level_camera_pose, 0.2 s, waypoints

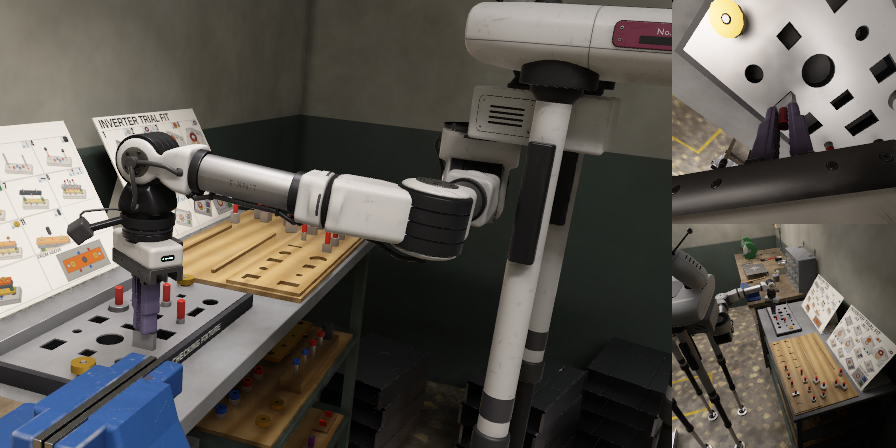R -226 371 826, 0 100 -1, -67 0 74, 11. Camera 1294, 2 25 97, 100 -9 0
R444593457500600499433500574011

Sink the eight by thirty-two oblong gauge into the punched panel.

R444594457500600500433500574000
